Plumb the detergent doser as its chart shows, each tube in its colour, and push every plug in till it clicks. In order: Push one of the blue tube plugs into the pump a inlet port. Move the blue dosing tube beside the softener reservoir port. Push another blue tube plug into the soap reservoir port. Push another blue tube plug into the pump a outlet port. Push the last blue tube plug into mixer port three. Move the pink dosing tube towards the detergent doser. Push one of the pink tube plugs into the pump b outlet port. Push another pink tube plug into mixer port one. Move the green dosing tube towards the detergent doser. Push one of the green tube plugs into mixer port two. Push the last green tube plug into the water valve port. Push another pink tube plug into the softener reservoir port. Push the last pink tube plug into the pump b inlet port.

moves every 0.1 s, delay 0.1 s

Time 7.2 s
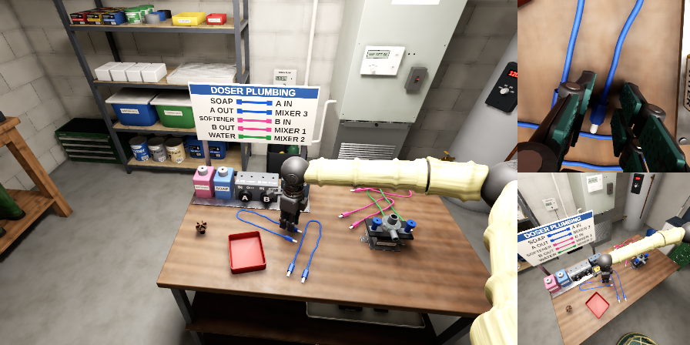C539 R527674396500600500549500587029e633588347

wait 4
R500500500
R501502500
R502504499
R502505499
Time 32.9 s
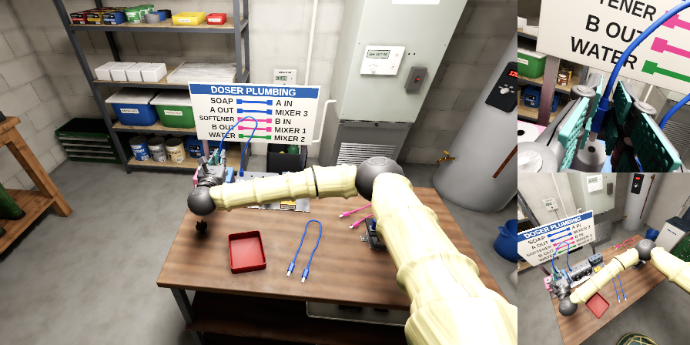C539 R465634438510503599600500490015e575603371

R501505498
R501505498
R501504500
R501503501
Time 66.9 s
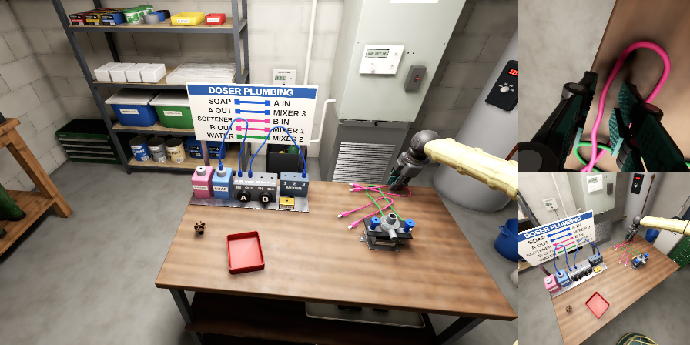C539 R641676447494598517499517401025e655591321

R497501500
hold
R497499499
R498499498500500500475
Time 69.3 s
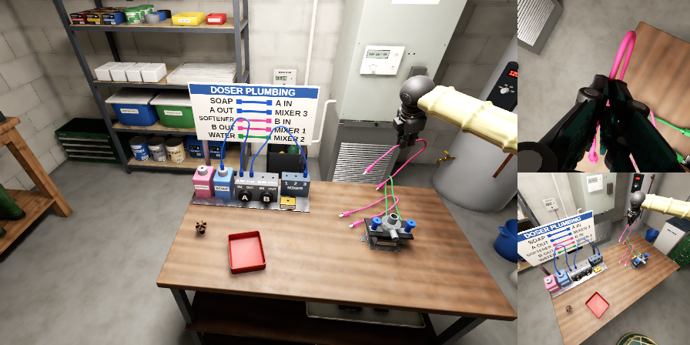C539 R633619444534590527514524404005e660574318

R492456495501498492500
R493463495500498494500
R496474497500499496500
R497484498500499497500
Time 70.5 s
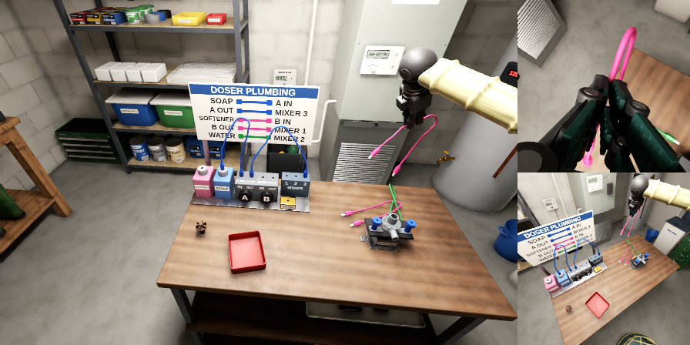C539 R630599442543585529520523405005e659568319

hold
hold
hold
hold
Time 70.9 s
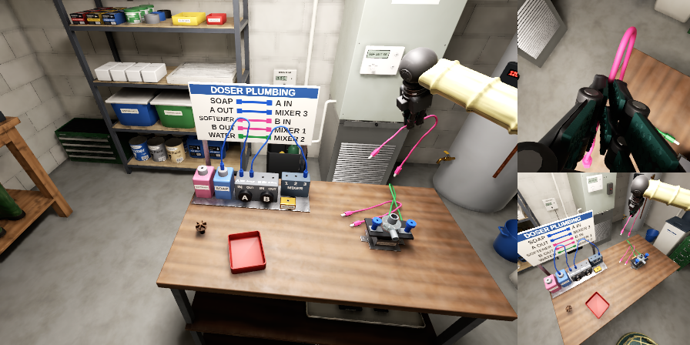C539 R630599442543585529520523405005e659568319

hold
hold
hold
hold
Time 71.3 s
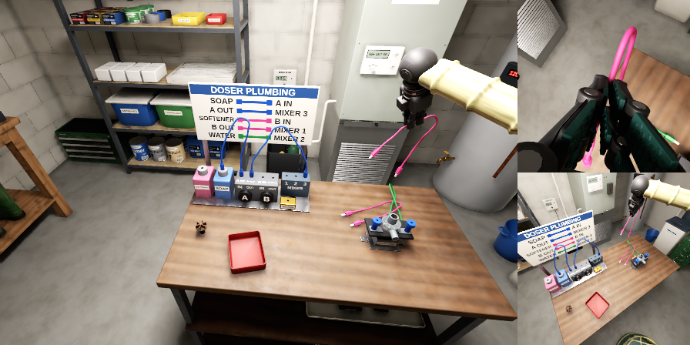C539 R630599442543585529520523405005e659568319

hold
hold
hold
R493498496500498499500
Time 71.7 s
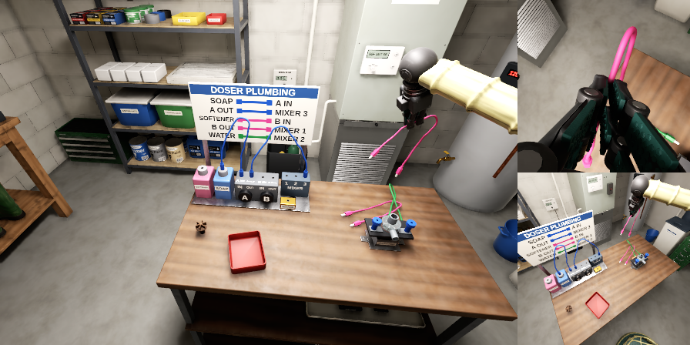C539 R630599442543585529520523405005e659568319

R484497491499496498500
R471495482498493497500e501502499
R460493475497490496500
R451492470497487495500
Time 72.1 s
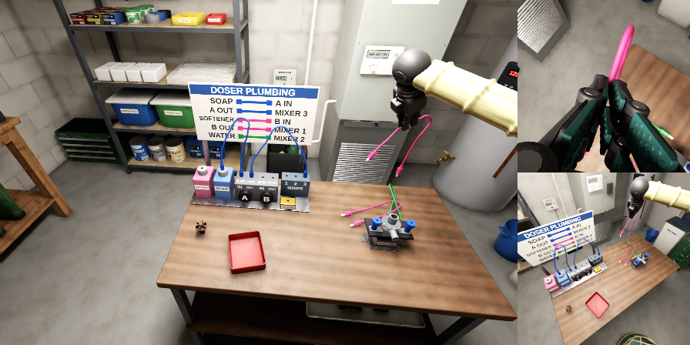C539 R621598436543584531529520406005e659568319

R445491467496485495500
R443493465495485495500
R444495463495485495500
R448500459496485497500e497498503
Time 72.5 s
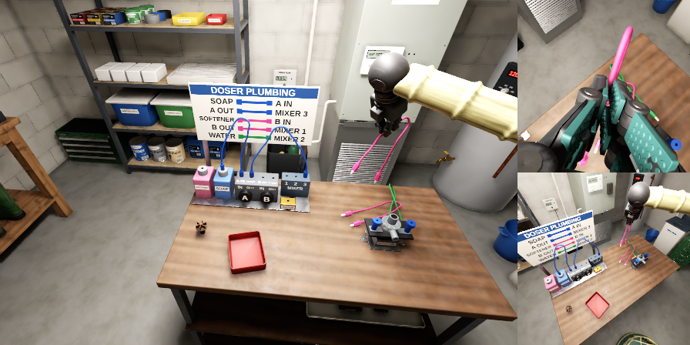C539 R595595420542582538552512416005e659565320

R452506455495485498500e499501501
R456511452495485499500e501503499
R458515449495486500500e503502497
R460518448495486500500e502503498
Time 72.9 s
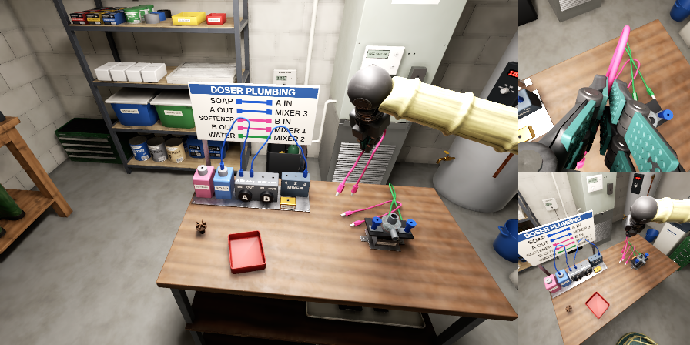C539 R577597402537583541568506427005e659566319

R460518447495486501500e499504501
R460518447495486501500
R461519449495486500500
R464522457494487501500
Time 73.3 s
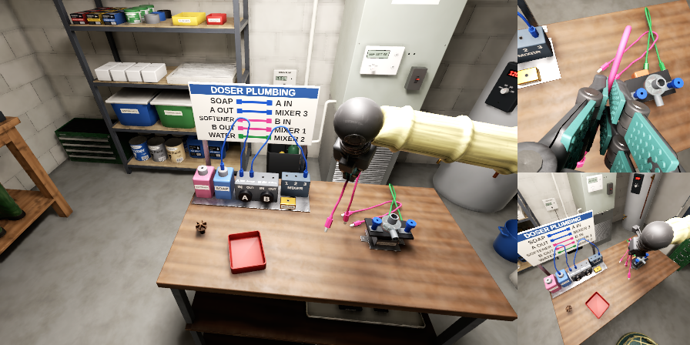C539 R560605380528586544582503443005e659567320

R468527468494489502500
R476534484493493502500
R483541499493496503500e493516511
R489546512493498504500e494520508
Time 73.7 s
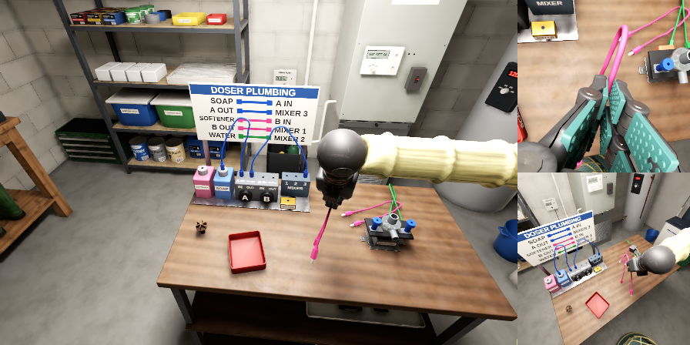C539 R548618369520590539589500455005e655569325

R492548518493499504500e495519507
R493549520494500504500e493517508
R492549521494500504500e492519508
R493548521494500504500
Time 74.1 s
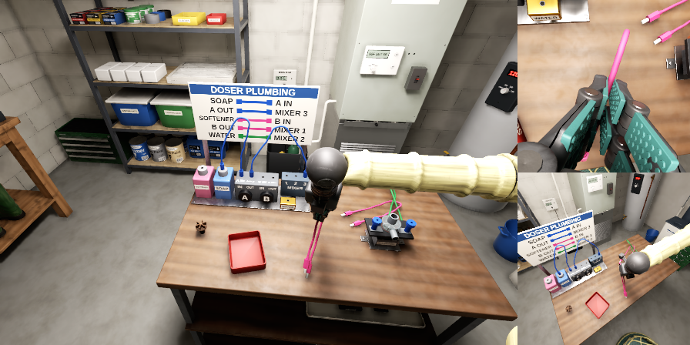C539 R545639377515594530589500455005e652576329

R493547521494500503500
R494544522494500503500
R494541523495500503500
R495536523496500503500e490515509
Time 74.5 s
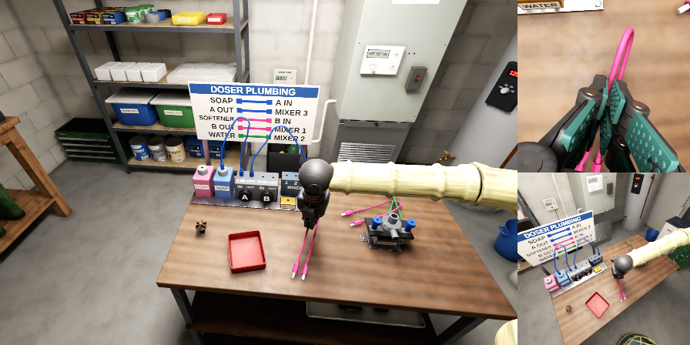C539 R542659386511597520589499455005e648583334

R496531524496500503500e489515509
R497526523496500503500e490513508
R497521520497500502500
R498515514
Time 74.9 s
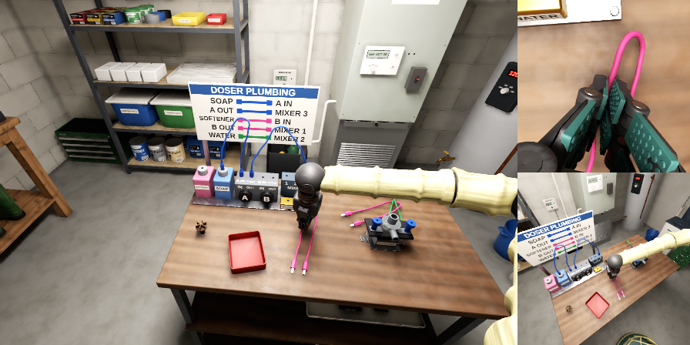C539 R540673397507599513589500455005e642591339

R498509509500500501521
hold
R500500501500500500500
R500500500
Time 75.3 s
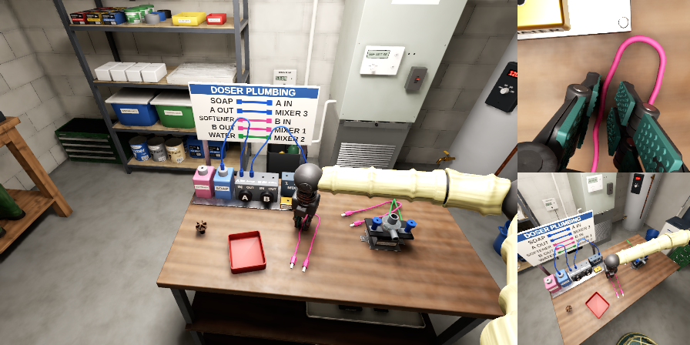C539 R540676399506599513589500455026e641591340

hold
hold
hold
R499494497
R497488493500500500503
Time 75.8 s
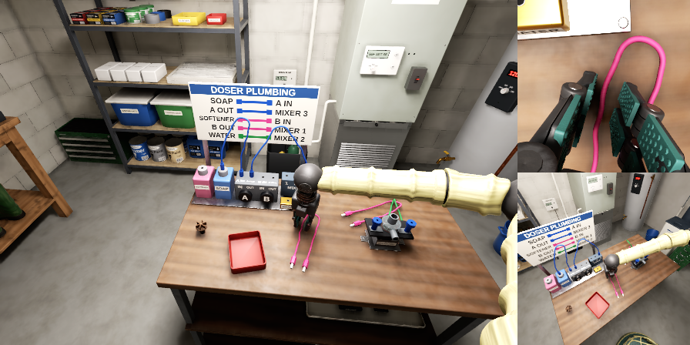C539 R540676399506599513589500455026e641591340

R494482485499499500500
R491478475498498501515
R487479464496497502500
R484485455495496502515e503497497
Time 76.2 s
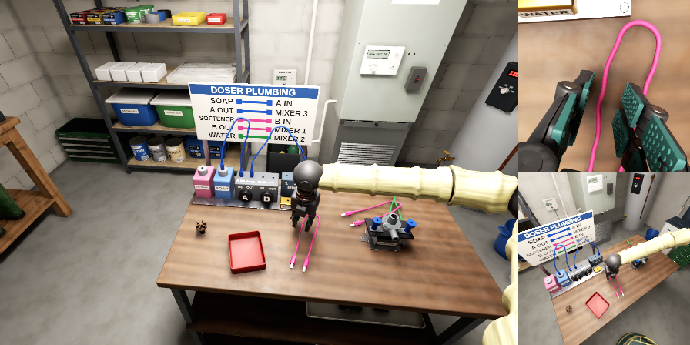C539 R538669393505599512590500457041e642589339

R482489450494495502500e502500498
R483491451493495503507e501502498
R487494462494496502500
R491496476496497501500
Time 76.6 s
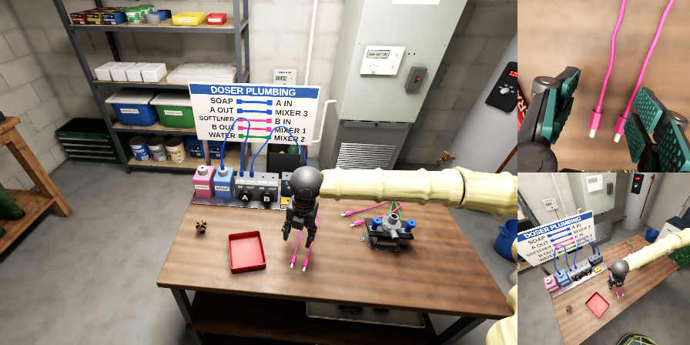C539 R531663372501600504593501463060e644588337

R495498489
R498500496
R500500499499500500500
hold
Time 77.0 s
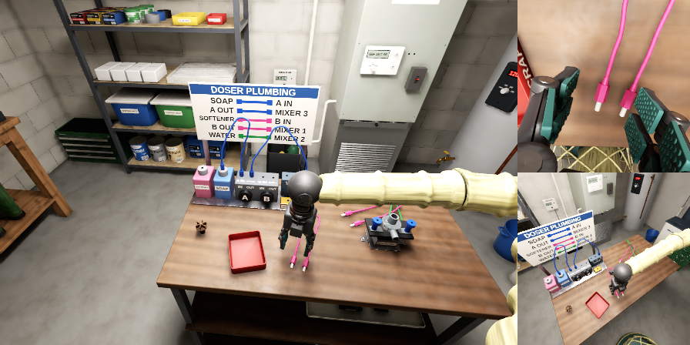C539 R528662366500600501594500465060e644588338

R499500500499500500493
R499504500
R500508500500500500479
R501513500
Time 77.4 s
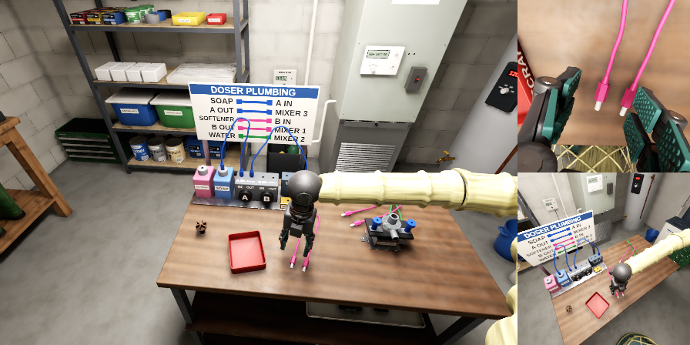C539 R528663366500600500594500465053e643588338

R501517501500500500489
R500518501
R500517501
R500516500e500510499
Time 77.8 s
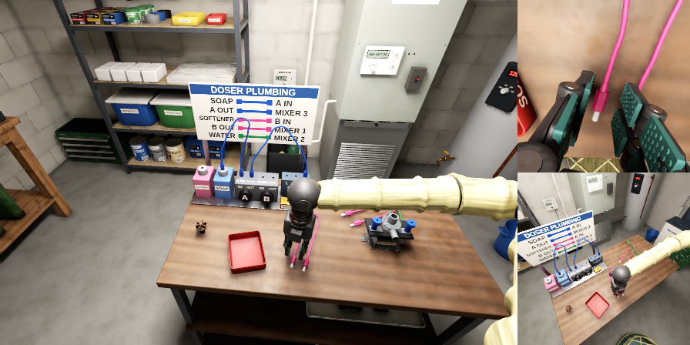C539 R529670366500600500594500465030e643590338

R499514499
R499511499
R499507500
R500504500
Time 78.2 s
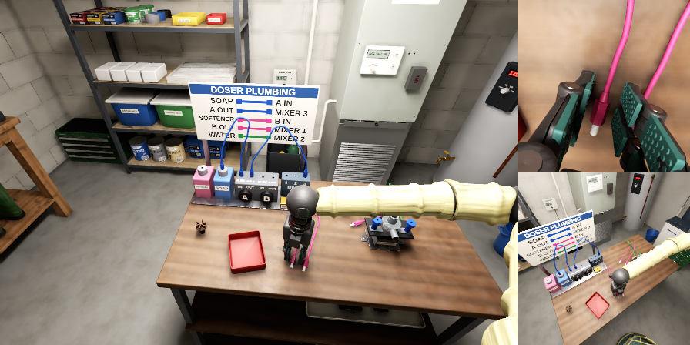C539 R529676366500600500594500465030e642593338

hold
hold
R500499500500500500470
hold
hold
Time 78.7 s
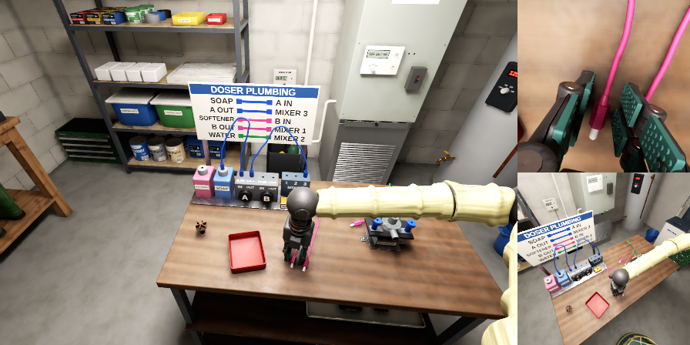C539 R529677366500600500594500465030e642594338

hold
hold
hold
hold
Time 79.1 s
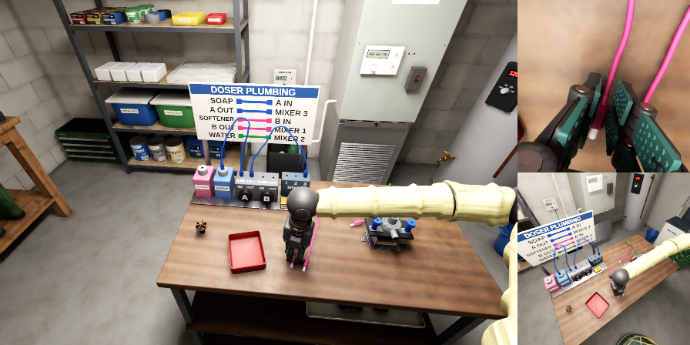C539 R529677366500600500594500465016e642594338

hold
R499498499
R499490499
R500482500
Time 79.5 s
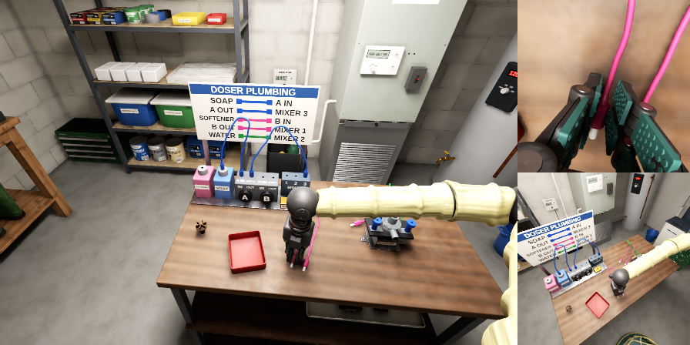C539 R529676366500600500594500465015e642594338

R500477500
R499478500
R499486500
hold
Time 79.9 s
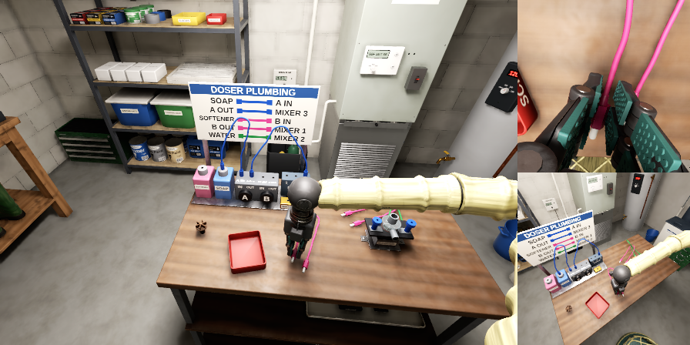C539 R529667366500600500594500465015e643590338

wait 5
R500500500
hold
hold
hold
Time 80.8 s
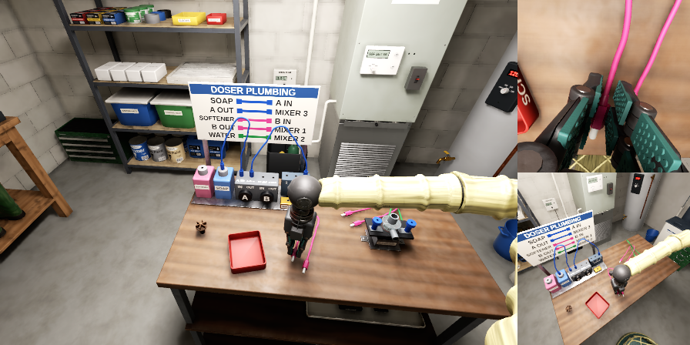C539 R529667367500600500594500465015e643589338

R504498496
R510495493502499499500
R520488495507499498500e518496482
R527482501513499496500
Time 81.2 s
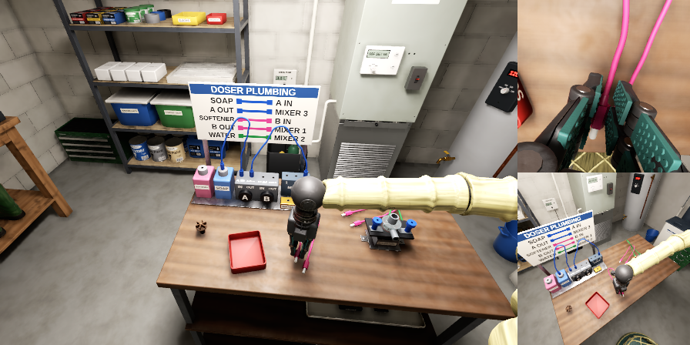C539 R532665365501600502594500466015e645588336

R531477512520498493500
R531473524526496491500
R525470534529494490500
R517469541531493490500
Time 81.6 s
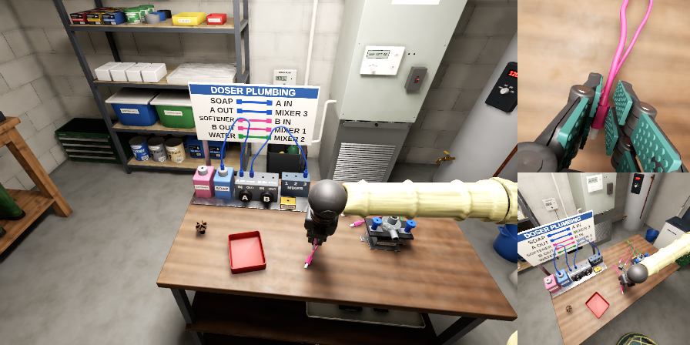C539 R546655372510594534596501471015e654584326

R504471544532493491500e499503501
R490474543532493492500
R474479540533493493500
R463483537533493494500
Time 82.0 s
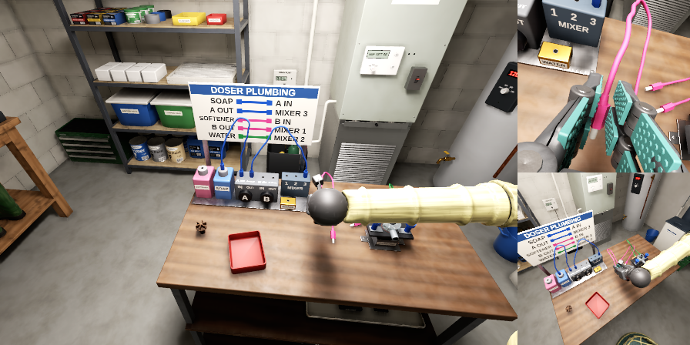C539 R546643391515567573598500481015e654584326

R456489533533494495500
R454495531533494496500
R455499534532496497500
R459501538529497497500
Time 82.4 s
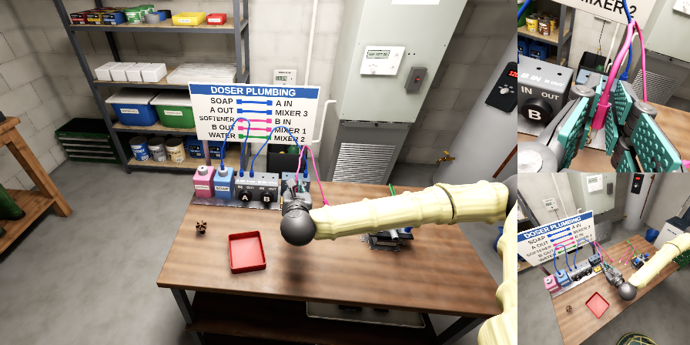C539 R528639405511524596599500489015e639591342

R465502542522498497500e459518527
R473503545515499498500e464514521
R482505543509500499500
R489507539
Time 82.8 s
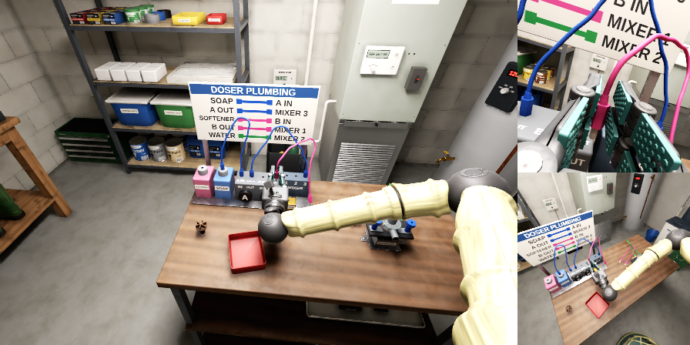C539 R515640424510495599600500490015e621598354

R494508529501499500500
R498506518
R499504508
R499501502
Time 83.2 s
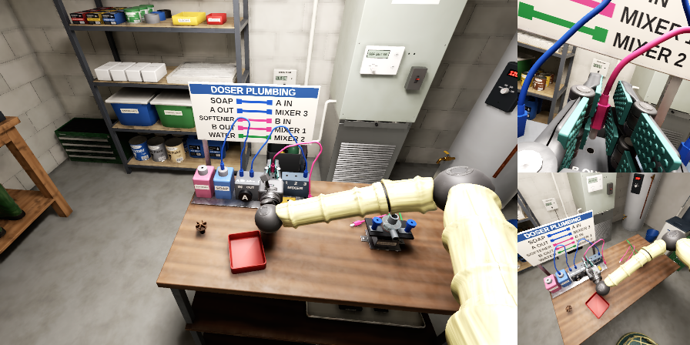C539 R513642435509493599600500491015e616599357

hold
hold
R500501500
R500503500
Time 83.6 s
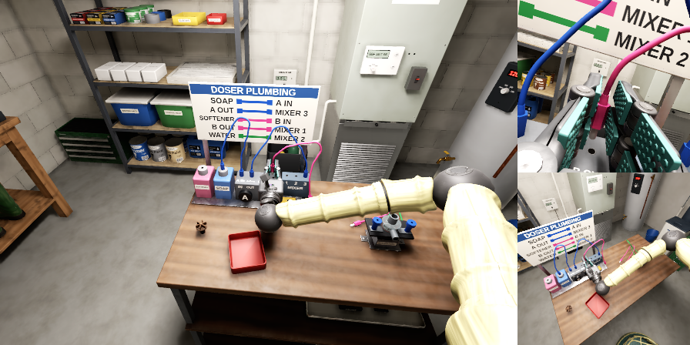C539 R513643435509493599600500491015e616599357

R500504499499500500500
R501504499
R501504499
R501504499499500500500
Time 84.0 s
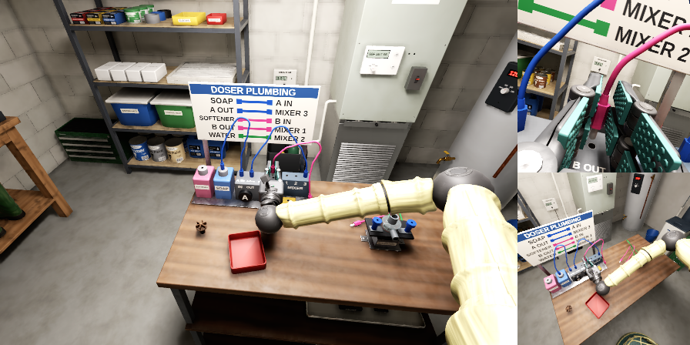C539 R513644435509494599600500491015e616600357

R500504499
R500503499
R500503500
R501503502
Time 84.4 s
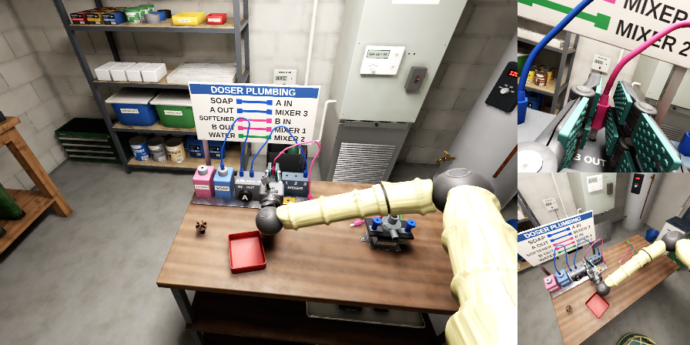C539 R514646435509495599600500491015e616601356

R501502502
R500502502
R500502502
R500502502
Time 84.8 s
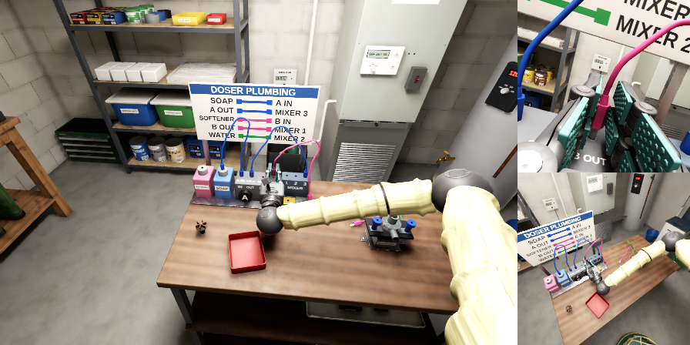C539 R514648436509495599600500491015e616601356

R500500500
hold
R499499500
hold
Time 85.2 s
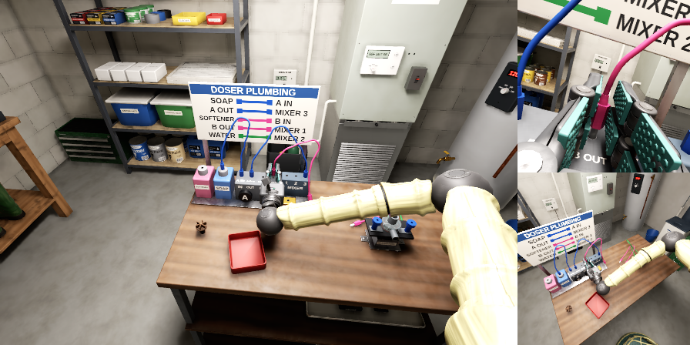C539 R514648436509495599600500491015e616601356

hold
hold
R500503500
R500506500
R500506500
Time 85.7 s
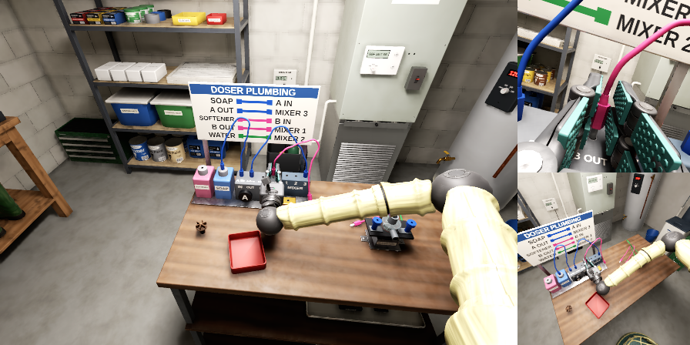C539 R514648436509495599600500491015e615601357

hold
hold
R500506501
R500510501498500500500
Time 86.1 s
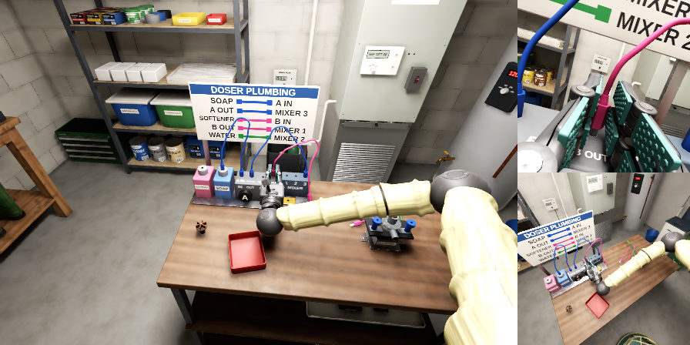C539 R514649436509494599600500491015e615602357

R500513501
R499513501497500500500
R499516501
R500519501495500500500
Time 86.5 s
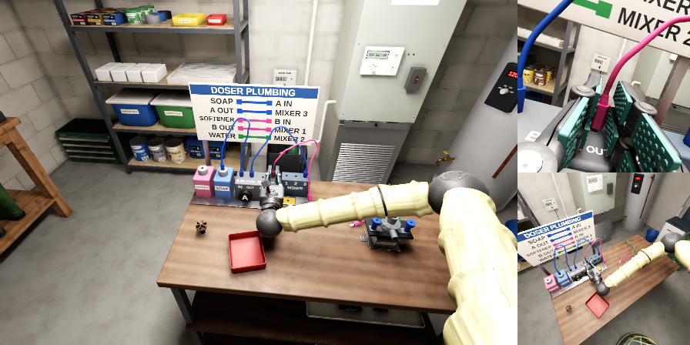C539 R514650436510494599600500490016e615603358

R500522501494500500500
R500524501
R500524501
hold
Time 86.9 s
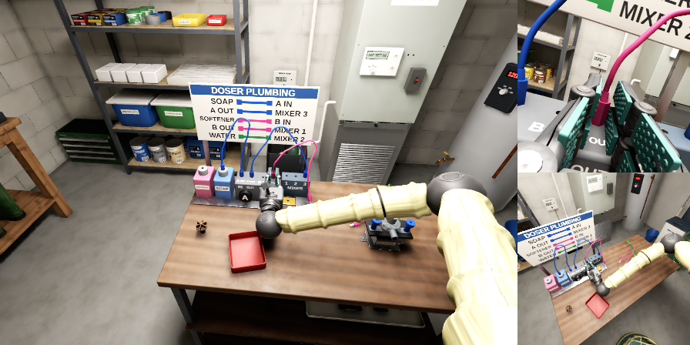C539 R514652436510496599600500490015e614604358

R500515503
R500511503499500500500
R500508503500500500500
R500504503501500500500
